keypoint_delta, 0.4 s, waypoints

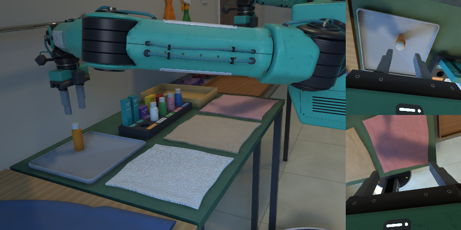R 269 184 1269, 0 100 0, 57 0 82, 110. L -308 283 917, 0 100 0, 48 0 88, 46. Base. Camera 1173, -2 33 94, 100 6 0

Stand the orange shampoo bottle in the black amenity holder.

R500500500 L493527495499501500499500500 B500500500
